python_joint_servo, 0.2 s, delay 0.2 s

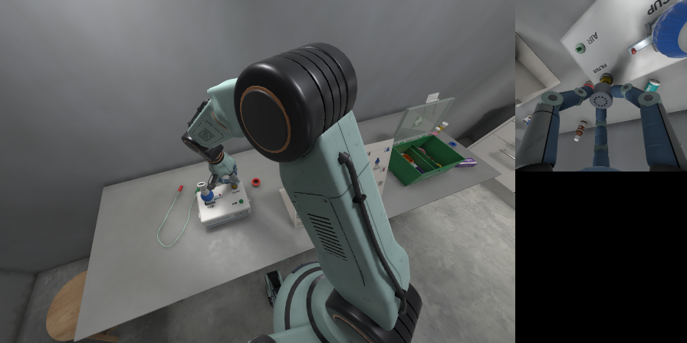R joints -34 31 100 -20 53 14, 420 222 149, 2 -24 -97, 84 54 -12, 30, tips 0 -23 146, 21 11 146, -20 12 146. Torso joints 290. Base. Camera 42 196 730, 56 -11 -82, -20 -98 0
arm.servo_j([-0.585, 0.536, 1.739, -0.355, 0.922, 0.240])
arm.gripper.move(0.030)
arm.move_thumb(0.000, -0.023, 0.146)
arm.move_index(0.021, 0.011, 0.146)
arm.move_middle(-0.020, 0.012, 0.146)
torso.move(0.290)
base.move(0.000, 0.000, 0.000)

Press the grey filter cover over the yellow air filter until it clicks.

arm.servo_j([-0.574, 0.547, 1.775, -0.354, 0.843, 0.244])
arm.gripper.move(0.015)
arm.move_thumb(0.000, -0.013, 0.143)
arm.move_index(0.008, 0.005, 0.141)
arm.move_middle(-0.007, 0.004, 0.140)
